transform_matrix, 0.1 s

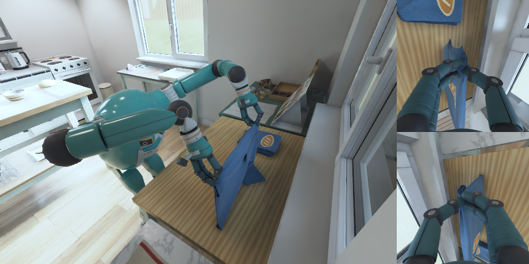R 622 -171 242, 48 -1 -88, -88 2 -48, 0, tips 0 -5 145, 12 6 145, -12 9 146. L 621 214 242, 46 0 -89, 89 -1 46, 0, tips 0 6 145, 12 -7 146, -12 -8 146. Base. Camera 815 -514 687, -48 68 -56, 83 55 -5
right matrix: -0.022 -0.879 0.477 0.622 -1.000 0.017 -0.014 -0.171 0.004 -0.477 -0.879 0.242; gripper: 0.000; thumb: 0.000 -0.005 0.145; index: 0.012 0.006 0.145; middle: -0.012 0.009 0.146
left matrix: 0.012 0.888 0.460 0.621 1.000 -0.014 0.001 0.214 0.008 0.460 -0.888 0.242; gripper: 0.000; thumb: 0.000 0.006 0.145; index: 0.012 -0.007 0.146; middle: -0.012 -0.008 0.146
base: 0.000 0.000 0.000

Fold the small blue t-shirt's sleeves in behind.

right matrix: -0.023 -0.890 0.456 0.611 -1.000 0.018 -0.014 -0.171 0.004 -0.456 -0.890 0.228; thumb: 0.000 0.025 0.124; index: 0.012 -0.015 0.133; middle: -0.012 -0.017 0.132
left matrix: 0.012 0.898 0.440 0.609 1.000 -0.013 0.000 0.214 0.006 0.440 -0.898 0.229; thumb: 0.000 -0.025 0.124; index: 0.012 0.018 0.132; middle: -0.012 0.017 0.132
